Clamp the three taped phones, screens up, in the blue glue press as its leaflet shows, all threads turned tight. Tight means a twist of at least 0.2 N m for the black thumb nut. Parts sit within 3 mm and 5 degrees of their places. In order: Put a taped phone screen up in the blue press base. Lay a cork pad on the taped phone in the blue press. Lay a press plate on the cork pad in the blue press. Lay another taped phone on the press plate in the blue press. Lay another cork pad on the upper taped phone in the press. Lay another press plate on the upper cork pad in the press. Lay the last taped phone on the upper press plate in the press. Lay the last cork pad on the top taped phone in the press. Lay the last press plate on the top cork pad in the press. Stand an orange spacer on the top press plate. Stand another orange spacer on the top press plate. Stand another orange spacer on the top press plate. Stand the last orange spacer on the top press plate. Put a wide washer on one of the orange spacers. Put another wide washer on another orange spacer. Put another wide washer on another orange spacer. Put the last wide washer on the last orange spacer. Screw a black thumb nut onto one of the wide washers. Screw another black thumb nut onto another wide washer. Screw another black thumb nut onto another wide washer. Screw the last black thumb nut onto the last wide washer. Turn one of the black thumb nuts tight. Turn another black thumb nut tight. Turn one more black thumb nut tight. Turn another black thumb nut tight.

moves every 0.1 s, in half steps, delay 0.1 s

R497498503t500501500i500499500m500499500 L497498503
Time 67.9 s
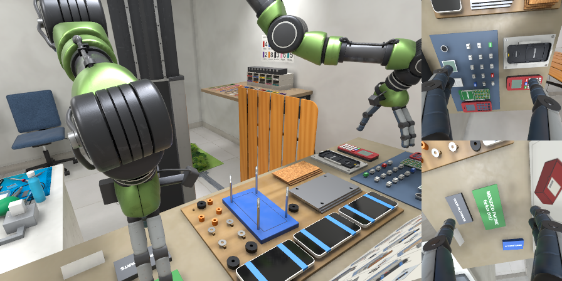C522 R470572324500600500534500406126t500425646i512574647m488574647e436486379 L624572424500600500466500594126t500575645i512426647m488426647e556498449

R488506495495492491500t500509500i500491500m500491500 L489504499496510501500
R476520484489480478500t500512500i500488500m500488500 L472514494490526500500
R453536471481462461500t500511500i500489500m500489500 L448524491483548501500
R431546466471442449500t500510499i500490499m500490499 L424530493477570501500
R407544473463426445500t500511500i500489500m500489500 L405528498476588499500
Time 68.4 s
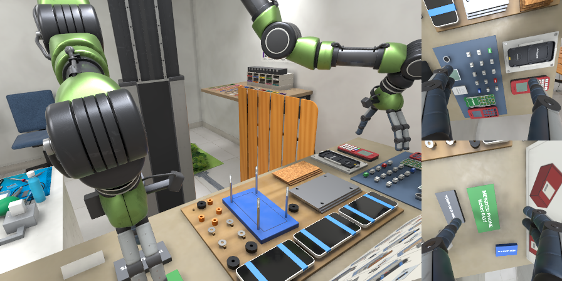C522 R467576320513599495545489411107t500437646i512561647m488561647e432491381 L620575423498600494481505598126t500575645i512426647m488426647e551501451

R390534487456414450500t500511500i500489500m500489500 L393520508479598497500
R378522510454408463500t500504500i500497500m500497500 L387506523485602494500
R372510530453406474500t500514500i500490500m500490500 L384492536492604494500
R369502549454408489500t500501500i500499500m500499500 L387476549500604490500
R369494561457412499500t500513500i500489500m500489500 L392462558505602488500
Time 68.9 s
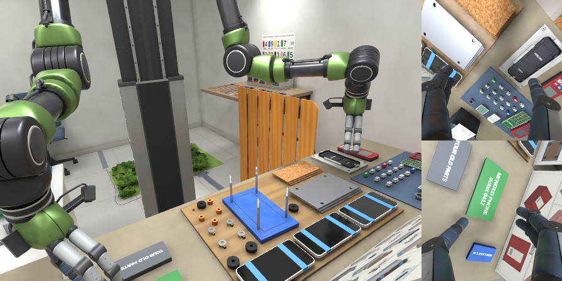C522 R445581320549586487577451460079t500452646i512548647m488548647e412508400 L598577426493599485548517586126t500575645i512426647m488426647e524515465

R373490569464418509500t500497500i500501500m500501500 L400448564510596484500
R375486575469422515500 L413438567514588483500
R379482577472428523500 L430440560514572483500
R382478580476432528500 L449450548513556487500
R386474579480436532500 L470466533509534492500
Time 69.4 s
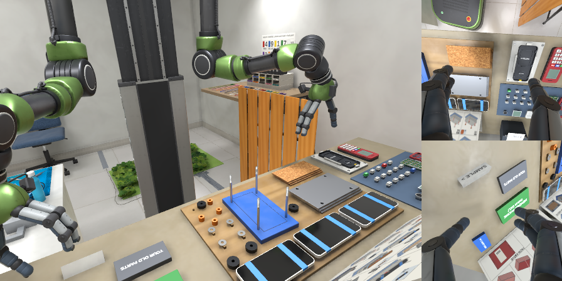C522 R419579334548588494587454520079t500451646i512548647m488548647e403516424 L580567438498600497591504542126t500575645i512426647m488426647e498517483

R387468580482440535500 L486482517506518495500
R390464580485444538500
R393458581488446541500
R394454579490450545500
R399450576493454545500
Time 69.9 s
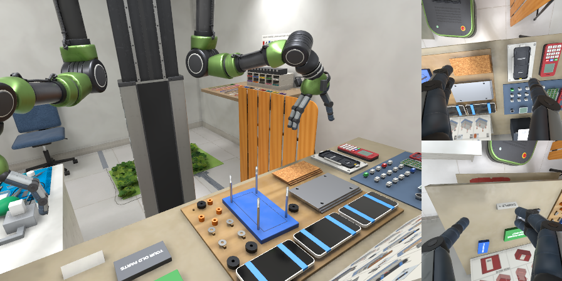C522 R396572350525597499579480558080t500451646i512548647m488548647e402517445 L577564441501600500595499531126t500575645i512426647m488426647e492516488

R411452565498462541500
R430460553498472533500
R456472534501482523500
R477486519
hold
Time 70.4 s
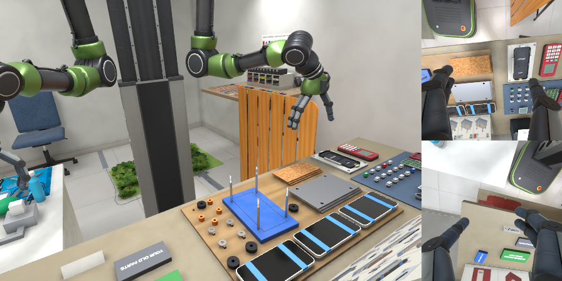C522 R380564361501600500566499575080t500451646i512548647m488548647e405516459 L577564441501600500595499531126t500575645i512426647m488426647e492516488

hold
hold
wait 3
R500500503 L498498504
hold
hold
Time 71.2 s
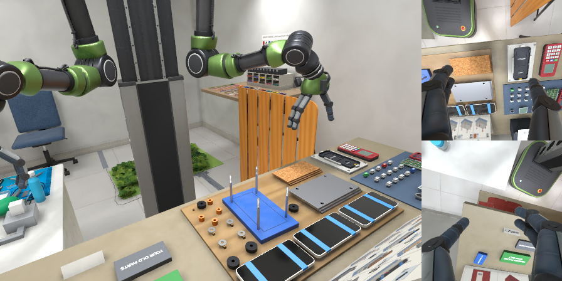C522 R380564362500600500565500576080t500451646i512548647m488548647e405515460 L577564441501600500595499531126t500575645i512426647m488426647e492516488

hold
hold
R498498501 B500501503
L498500501 B499502510
B498505520
B497508530
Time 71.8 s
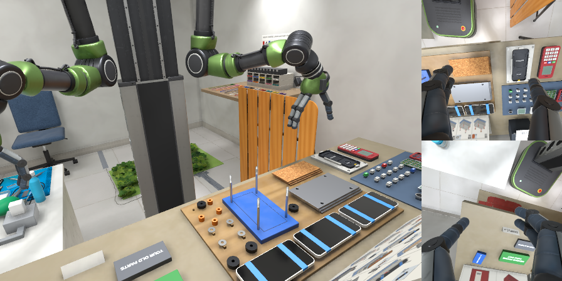C522 R382564361500600500564500577080t500451646i512548647m488548647e405515460 L578564444501600500594499533126t500575645i512426647m488426647e492516489

B497511540
L504500505498500501500 B496512549
B495514558
B494516566
B493518572
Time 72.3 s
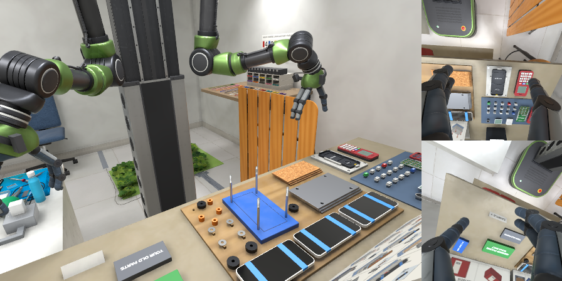C522 R407564356500600500550500586080t500451646i512548647m488548647e413515457 L586564470500600500588500548126t500575645i512426647m488426647e494516499

B493520577
L498500504 B492521582
B492521585
B492521586
B492521586
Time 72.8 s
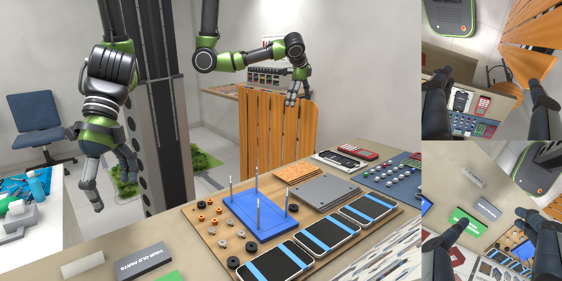C522 R451564357500600500524500597080t500451646i512548647m488548647e427515456 L591564518500600500571500571126t500575645i512426647m488426647e494516518

B492521585
B492521583
B492520579
B493519574
B494517568
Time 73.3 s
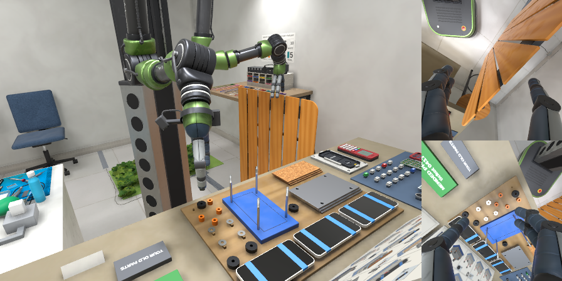C522 R493564372500600500495500600080t500451646i512548647m488548647e442515459 L581564566500600500547500588126t500575645i512426647m488426647e487516538

B495515561
B495513553
L497498497 B496511544
B497509535
B498506525
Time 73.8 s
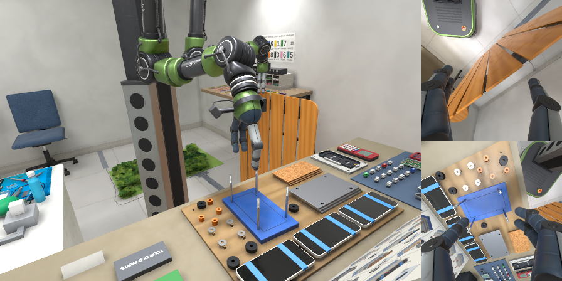C522 R518564388500600500476500597080t500451646i512548647m488548647e452515464 L566564595500600500529500596126t500575645i512426647m488426647e480516551

B499503514
hold
hold
hold
R497500500
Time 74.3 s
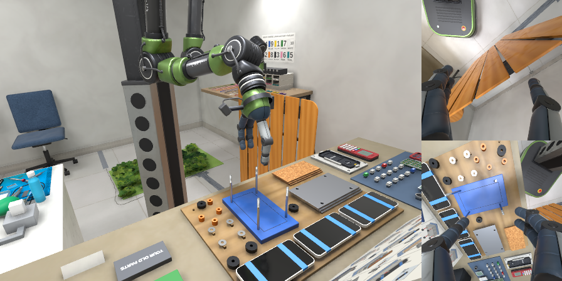C522 R522564391500600500472500596080t500451646i512548647m488548647e454515466 L563564600500600500526500597126t500575645i512426647m488426647e478516553

hold
hold
R516504484500498500500 L498480501
R536512465500494500500 L499464498
R563522438500490500500 L500458487500502500500
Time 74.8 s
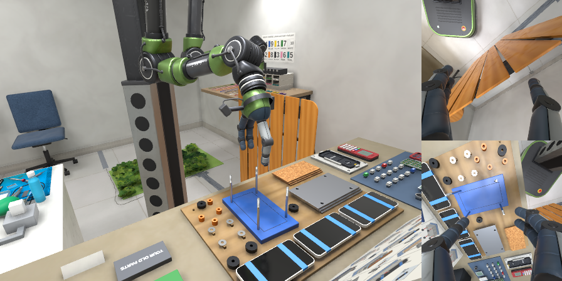C522 R523564390500600500472500596080t500451646i512548647m488548647e454515465 L563562600500600500526500597126t500575645i512426647m488426647e478516553

R580528421500488500500 L501466473500506500500
R593532408499486498500 L504478448500512500500
R597534404499484498500 L504486424500518500500
R597536404499484498500 L507490398500522500500
R595540408499484498500 L507492380500526500500
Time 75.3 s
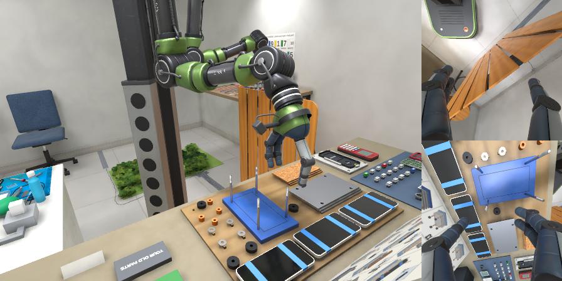C522 R540571373500600500463500593080t500451646i512548647m488548647e469518451 L564557591500600501532499595126t500575645i512426647m488426647e476516555

R585554417499484498500 L507492370497528500500
R570570431499484498500 L508490369497530500500
R547574456499486498500 L510490370497528500500
R525566477499490498500 L509492379497526500500
R508544494 L507494401497522500500
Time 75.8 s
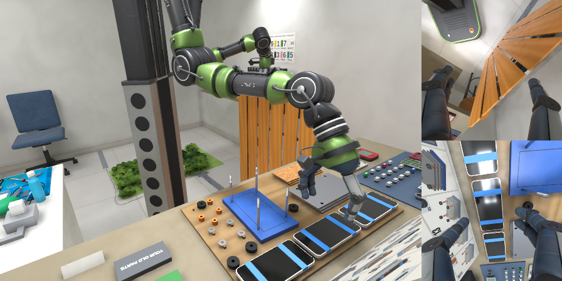C522 R555583358499600501453499588080t500451646i512548647m488548647e486514435 L566555564500600501550499587126t500575645i512426647m488426647e473515562

L503494425497518500500
R497506503 L501496457
L499498480
hold
hold
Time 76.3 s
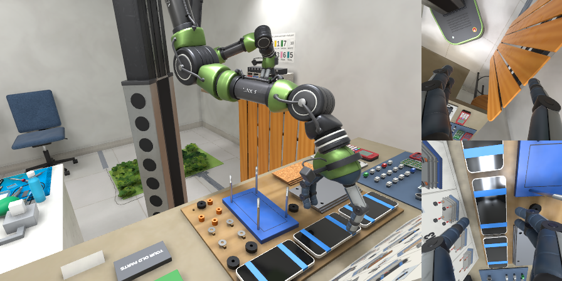C522 R556587358500600500452500588080t500451646i512548647m488548647e487514433 L567554552500600500558500581126t500575645i512426647m488426647e476516565

hold
R498498501
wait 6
R500516503500498500500
R500534503
R501550504
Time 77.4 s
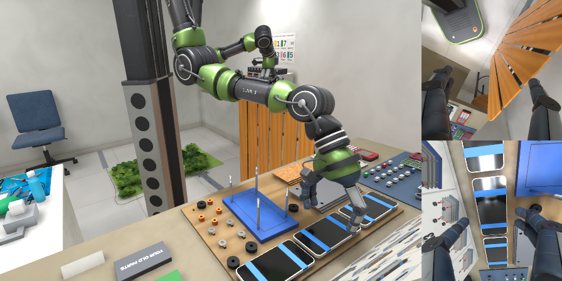C522 R556588358500600500452500588080t500451646i512548647m488548647e488514433 L567554552500600500558500581126t500575645i512426647m488426647e476516565

R500556503
R500550503
R498540501
R498524501499498498500
hold
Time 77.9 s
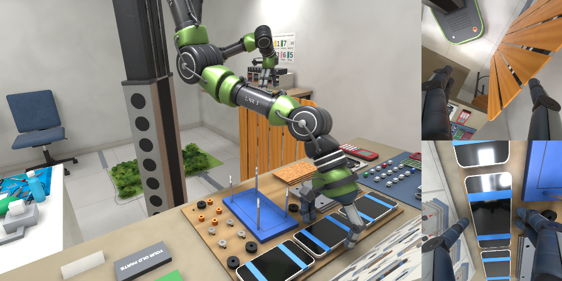C522 R556599358500600500451500587080t500451646i512548647m488548647e490513431 L567554552500600500558500581126t500575645i512426647m488426647e476516565

hold
R497498503500500500500t500503500i500496500m500496500
Rt500511500i500489500m500489500
Ri500489500m500489500
Rt500511500i500488500m500488500
